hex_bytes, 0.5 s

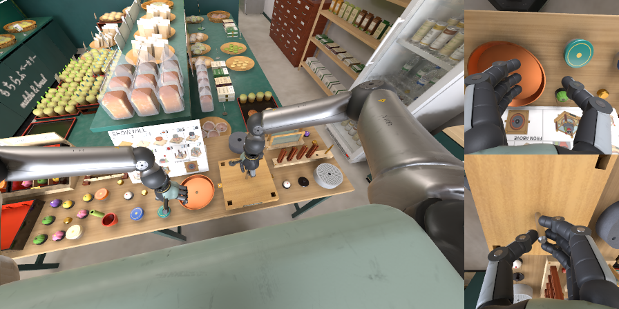R 78 676 355, -1 100 6, -36 -6 93, 9, tips 0 -14 144, 23 5 145, 0 13 148, -23 5 145. L -260 705 221, 0 100 -1, -99 0 -14, 62, tips 0 41 145, 23 -39 147, 0 -39 147, -23 -39 147. Base. Camera 804, 0 83 55, 100 0 0

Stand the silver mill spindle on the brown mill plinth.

8047D289E800800800FFF80080080080080080080080080080080080080080080080080080081A800800800800800800800800800800800800800800800
